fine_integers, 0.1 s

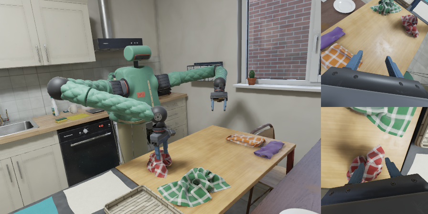R 741 -328 241, 0 1 -100, 31 -95 0, 59. L 698 207 355, 35 -58 -73, -86 -51 -1, 66. Base. Camera 1498 -898 707, -77 60 -23, 62 78 -8
74097,-32763,24067,-30980,-4932,-75,5947,69835,20703,35461,22853,-13117,9048,6643,0,0,0

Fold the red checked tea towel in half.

74868,-33394,22382,-31256,-2751,-55,5947,68494,19721,36027,22645,-12395,9790,6643,-2,-1,3
